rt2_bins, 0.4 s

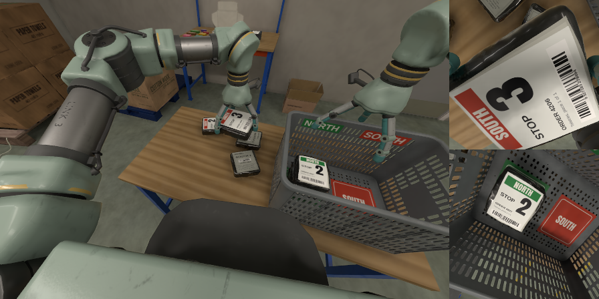R 453 -295 1017, 0 0 -100, -18 -98 0, 142, tips 0 -91 142, 79 46 141, -79 45 141. L 533 33 955, 0 0 -100, -29 -96 0, 141, tips 0 77 147, 71 -38 146, -69 -37 146. Base. Camera 103 9 1312, 63 9 -77, 14 -99 0

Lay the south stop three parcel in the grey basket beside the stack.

0 128 128 128 128 128 128 0 128 128 128 128 128 128 128 128 128 137 114 147 127 129 71 28 128 128 128 128 128 128 128 128 128 128 128 128
